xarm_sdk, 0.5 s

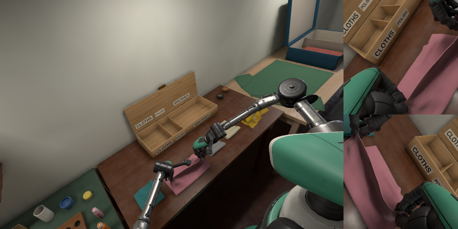R 508 -60 884, -13 -6 -99, 88 44 -14, 0, tips 13 46 122, 22 54 125, 4 55 125, -12 49 122, -28 52 109. L 526 143 889, -14 6 -99, -89 43 15, 0, tips 12 -41 125, 17 -50 125, 4 -49 126, -12 -47 122, -27 -49 110. Base. Camera 97 329 1692, 65 -40 -65, -62 -77 -15
right.set_servo_cartesian([508.2, -59.7, 884.2, -172.0, -0.1, 116.7])
right.set_gripper_position(0)
right.move_thumb(13.5, 46.5, 121.7)
right.move_index(21.9, 53.9, 125.4)
right.move_middle(4.4, 54.6, 124.7)
right.move_ring(-12.2, 49.4, 121.8)
right.move_little(-27.8, 51.9, 109.5)
left.set_servo_cartesian([525.6, 143.5, 889.1, 171.1, -0.3, -116.0])
left.set_gripper_position(0)
left.move_thumb(12.4, -40.8, 124.7)
left.move_index(17.5, -50.4, 125.4)
left.move_middle(4.4, -48.9, 125.8)
left.move_ring(-12.4, -47.3, 121.8)
left.move_little(-27.1, -49.0, 109.6)
base.move(0.0, 0.0, 0.0)

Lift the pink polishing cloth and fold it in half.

right.set_servo_cartesian([533.1, -59.2, 859.8, -165.4, 0.1, 117.3])
right.move_thumb(17.5, 59.8, 115.7)
right.move_index(19.9, 44.1, 121.0)
right.move_middle(4.1, 50.2, 122.9)
right.move_ring(-12.2, 49.3, 121.8)
right.move_little(-27.7, 51.9, 109.5)
left.set_servo_cartesian([553.2, 143.4, 860.4, 164.5, -0.2, -116.8])
left.move_thumb(17.3, -65.1, 114.7)
left.move_index(19.3, -36.5, 119.9)
left.move_middle(4.9, -41.6, 121.8)
base.move(0.0, 0.1, 0.0)
